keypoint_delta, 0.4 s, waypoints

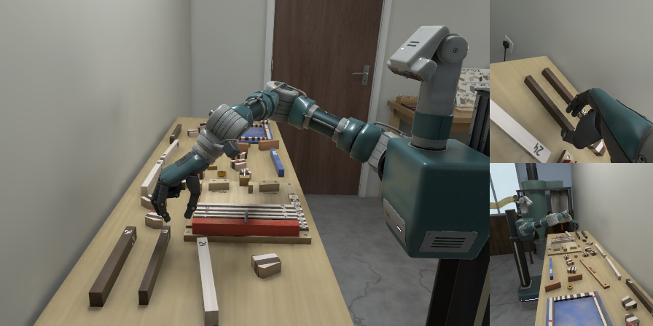R -136 390 808, -5 100 -2, -94 -5 -32, 31, tips 15 24 124, 24 69 126, 6 70 126, -10 40 66, -21 39 59. Base. Camera 1316, 1 32 95, 100 -3 0

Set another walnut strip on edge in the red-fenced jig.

R458535453519498492504504522t500499500i500500500m500500500r500500499l500500499 B500499500
